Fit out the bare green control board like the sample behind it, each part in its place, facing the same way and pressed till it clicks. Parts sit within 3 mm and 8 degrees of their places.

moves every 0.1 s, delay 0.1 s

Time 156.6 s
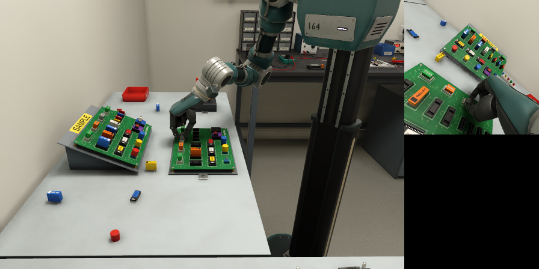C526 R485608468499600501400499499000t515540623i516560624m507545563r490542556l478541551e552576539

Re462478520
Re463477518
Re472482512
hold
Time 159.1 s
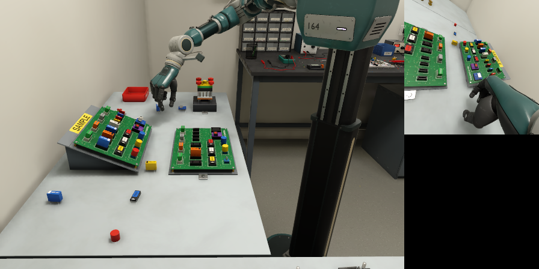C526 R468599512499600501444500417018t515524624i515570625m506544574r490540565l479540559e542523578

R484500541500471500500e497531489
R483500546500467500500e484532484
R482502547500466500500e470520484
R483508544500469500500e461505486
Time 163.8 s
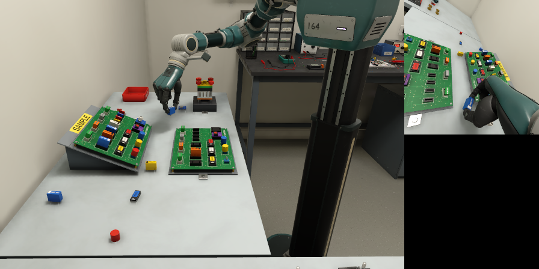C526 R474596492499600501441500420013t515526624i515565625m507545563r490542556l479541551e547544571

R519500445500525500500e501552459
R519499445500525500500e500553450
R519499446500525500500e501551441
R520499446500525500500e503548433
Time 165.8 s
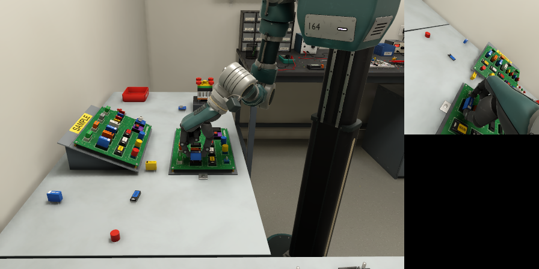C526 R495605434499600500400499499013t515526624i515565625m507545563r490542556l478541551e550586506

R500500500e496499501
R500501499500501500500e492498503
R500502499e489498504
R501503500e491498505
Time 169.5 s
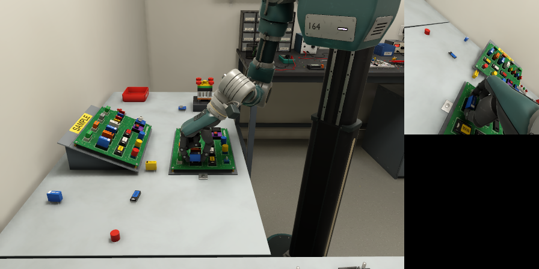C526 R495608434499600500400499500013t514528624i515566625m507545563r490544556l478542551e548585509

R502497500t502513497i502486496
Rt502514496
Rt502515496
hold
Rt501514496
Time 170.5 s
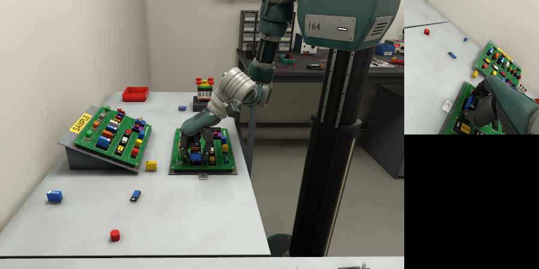C526 R495608434500600500400500501013t514527624i515566625m507545563r490544556l478542551e548586508

R501503500
hold
hold
hold
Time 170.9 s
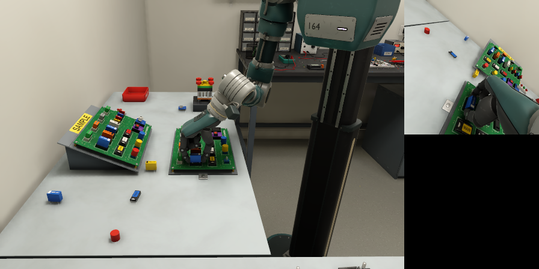C526 R495609434500600500400500501013t514527624i515566625m507545563r490544556l478542551e548585509

Rt501507499i501493499
Rt500499500i500499500
Ri500501500
Rt500499500i500501500
Rt500499500i500502500
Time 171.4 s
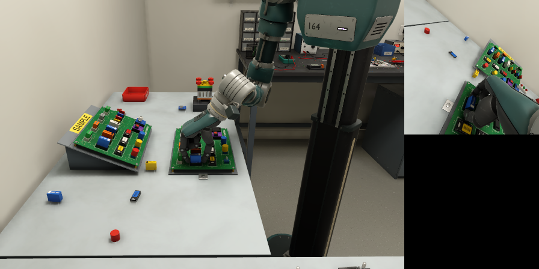C526 R495609434500600500400500501016t514525624i515567626m507545563r490544556l478542551e548585509

Rt500498500i500503500
Rt500497500
Ri500502500m500499504r500499502l500499501
Rt501499500m500499506r500497504l501498505
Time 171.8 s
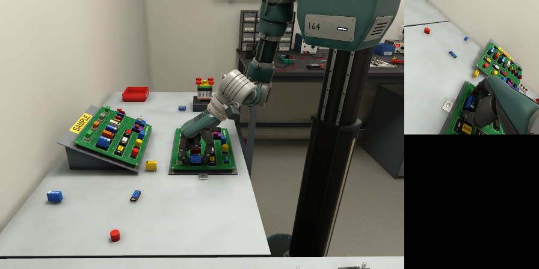C526 R495609434500600500400500501019t514523624i515570626m507545563r490544556l478542551e548585509

Rt501499500m500500506r500497505l501499503
R501497500i500501500m500500506r500499507l501499505
R501493500m500500505r500500505l501499504
R501488500m500499503r500500504l500499504
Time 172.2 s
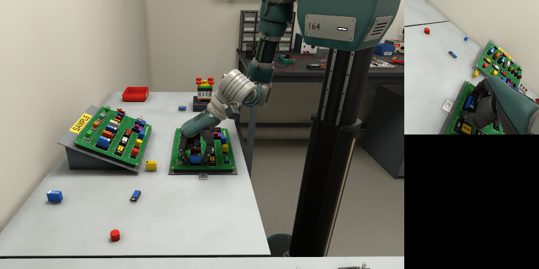C526 R495608434500600500400500501021t514522624i515572626m507544571r490540563l479540556e548585509

R501485500m500500502
R501484500l500500501
R501487500r500500501
R502491500
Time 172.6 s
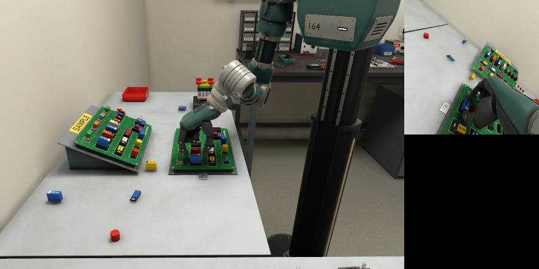C526 R495602434500600500400500501021t514522624i515572626m507543574r490540566l478539559e547585507

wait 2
R501500500
hold
Rt500504501i500494500
hold
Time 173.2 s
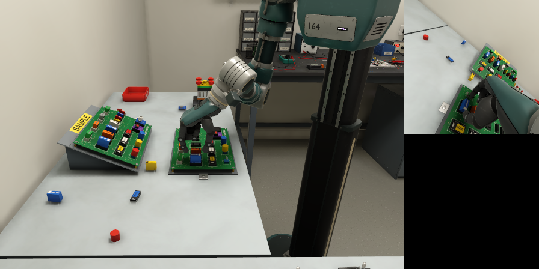C526 R495601434500600500400500501021t514522624i515572626m507543574r490540566l478539559e546585506

Rt500505500i500494500
Rt501506500i501494500
Rt501506500i501494500
Rt500505500i500494500
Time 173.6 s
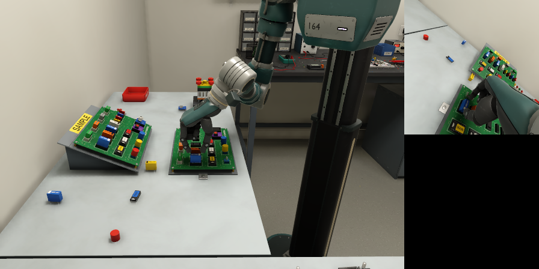C526 R495601434500600500400500501010t515529625i515564626m507543574r490540566l478539559e546585506

Rt500506500i500494500
Rt500506500i501494500
Rt500506500i501493500
Rt500506499i501493499
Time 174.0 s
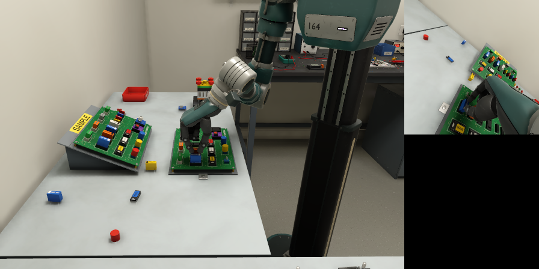C526 R495601434500600500400500501000t515536625i516556626m507543574r490540566l478539559e546585506

Rt500506499
Rt500503499i501496499
R501501500t501511496i502488496m500500498r500500498l501500499
R500504500t500504498i501494498m500500497r500500497l501500497
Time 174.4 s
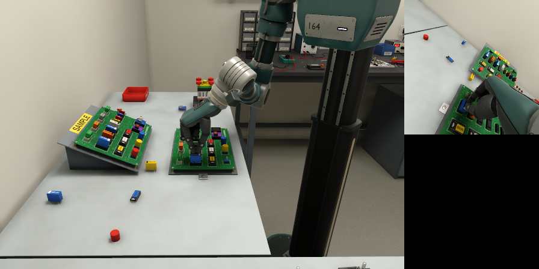C526 R495601434500600500400500501000t515540624i517552626m507543574r490540566l478539559e546585506

R500507500m500500497r500500497
R500508500t500505499m500500497r500500497l500500497
R501509500i500499500r500501498l500501499
R501513501t501514496i501491497
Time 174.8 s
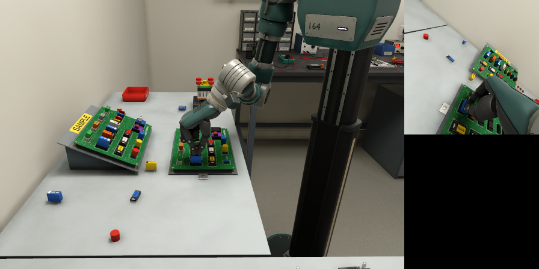C526 R495603434499600499400499501000t515538625i517548625m507544570r490540562l479539556e546585507

R501516501501501500500t502517495i502488495m500500499r500501499l500501500
R500518501t503523491i504480491m500500498r500501498l500500498
R499519501t503524491i504479490m500500497l500500498
R499519501t504528487i505474486m500500497r500500497l500501498
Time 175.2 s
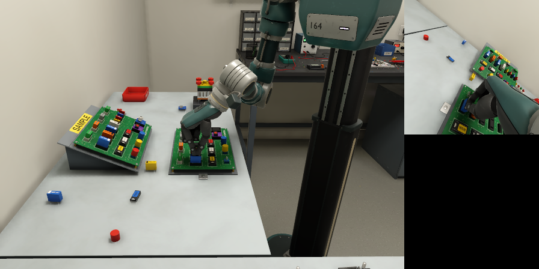C526 R495603433499600498400499501000t514541624i517550625m507544568r490542560l478540555e547585507

R498516501t505525489i505476488m500500497r500501497l500501498
R498511502t505525489m500501498
R498507502t505527487i505474486m500501498l500500499
R499504502t505527488i505475487e497499504
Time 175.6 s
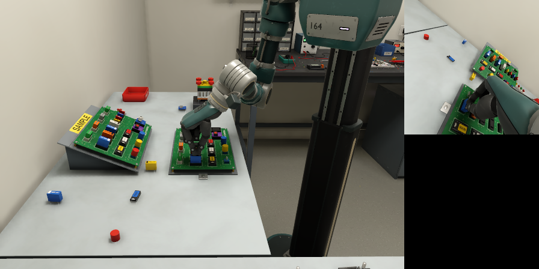C526 R495603433500600499400500501000t513541624i517549625m507544564r490543557l478541552e547585506

R499502501t505526488r499500499
R499502501501500501500
Rt505525489i505476488
hold
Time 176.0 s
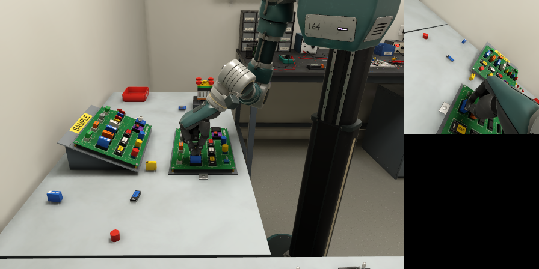C526 R495603434500600500400500501000t513541624i517549625m507545563r490542557l478541552e546585507

Rt504524490i504478489
Rt504521492i504481491m500500501
Rt504517494i503484493r500500501
Rt505526488i505475487
Rt504522490i504478490m500501498r500501499l500501499
Rt503514494i503487494r500501498l500501498
Rt502502499i501499500m500501497r500501498
Rt502501499m500499502r500499501l501499502
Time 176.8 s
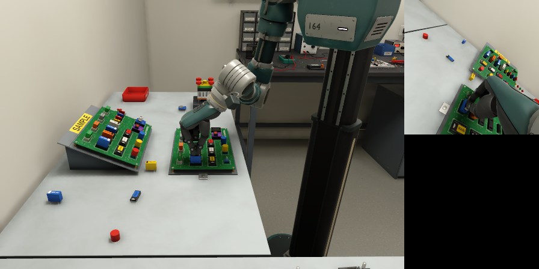C526 R495603434499600500400499501000t513542624i519549625m507546563r490543556l478542551e546585507

Rt501502499i497499499m500499504r500498502l501498502
R501497499t501498499i499501500m500499505r500498503l501499503
R500492498t501489500i499513501m500500506r500499506l500499503
R495486489500498500500t501484500i498523502m499500506r500499505l501499506
